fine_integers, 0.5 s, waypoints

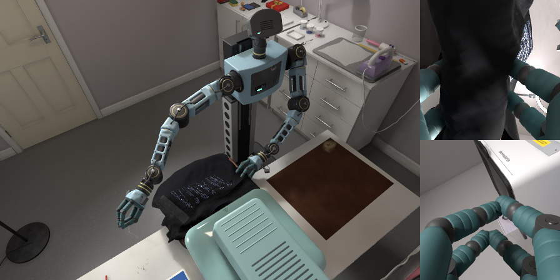R 401 -933 1047, 46 -87 -16, 31 33 -89, 0, tips 16 4 128, 19 12 134, -19 4 132, -19 -5 132. L 354 -336 808, 8 -98 -18, 1 -18 98, 38, tips 18 19 130, 19 -35 131, -19 -35 131, -19 20 131. Camera 995 -825 1991, -59 31 -74, 53 85 -7
40138,-93306,104700,-486,20273,-15455,0,1576,371,12758,1857,1221,13437,-1857,388,13242,-1857,-546,13216,35364,-33610,80822,17522,720,618,3804,1817,1926,13049,1857,-3499,13097,-1857,-3500,13112,-1857,1971,13096

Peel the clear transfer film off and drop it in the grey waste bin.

40156,-93438,104645,-475,20270,-15470,0,1838,1927,11675,1857,-2949,10559,-1857,-3249,10463,-1857,2904,10602,35431,-32281,80692,17661,763,602,2351,1856,-534,11958,1857,250,11802,-1857,231,11818,-1857,-1562,11193
